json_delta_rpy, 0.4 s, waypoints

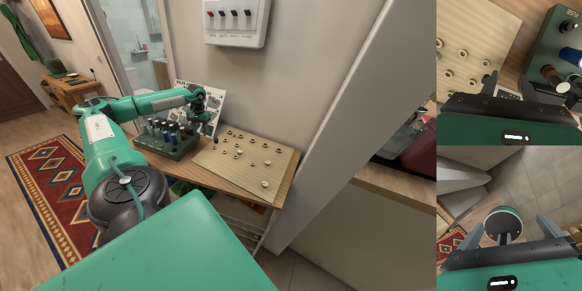R 551 -186 250, 0 0 -100, 0 -100 0, 110. L 427 637 117, 0 0 -100, -55 83 -1, 46. Base. Head 52 40. Camera 107 69 566, 47 60 -64, 79 -62 0

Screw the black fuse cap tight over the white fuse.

{"right": {"position": {"x": 0.1, "y": 0.0, "z": -0.1}}, "left": {"position": {"x": 34.6, "y": -5.5, "z": -4.8}, "rotation": {"roll": 0.0, "pitch": -0.1, "yaw": 32.0}}}
